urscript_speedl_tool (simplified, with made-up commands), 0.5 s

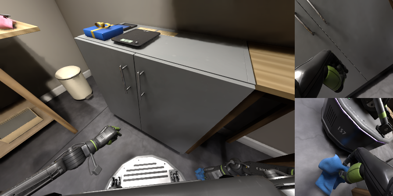R 386 805 34, 11 99 2, -96 11 -27, 0, tips 15 37 123, 16 56 124, 7 45 63, -10 43 56, -22 42 51. L -161 567 223, 31 86 39, -54 50 -67, 0, tips 21 -44 80, 18 -47 124, 6 -43 74, -10 -40 66, -22 -38 60. Base. Camera 975, 0 74 67, 100 0 0

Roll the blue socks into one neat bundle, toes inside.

right: speedl(in_tool([0.002, 0.000, -0.006, 0.00, 0.06, 0.11]), a=5)
right: rq_move(253)
right: set_thumb([0.000, 0.000, 0.000])
right: set_index([0.000, 0.000, 0.000])
right: set_middle([0.000, 0.000, 0.000])
right: set_ring([0.000, 0.000, 0.000])
right: set_little([0.000, 0.000, 0.000])
left: speedl(in_tool([0.000, 0.000, 0.000, 0.00, 0.00, 0.00]), a=5)
left: rq_move(255)
left: set_thumb([0.000, 0.000, 0.000])
left: set_index([0.000, 0.000, 0.000])
left: set_middle([0.000, 0.000, 0.000])
left: set_ring([0.000, 0.000, 0.000])
left: set_little([0.000, 0.000, 0.000])
set_base([0.000, 0.000, 0.000])
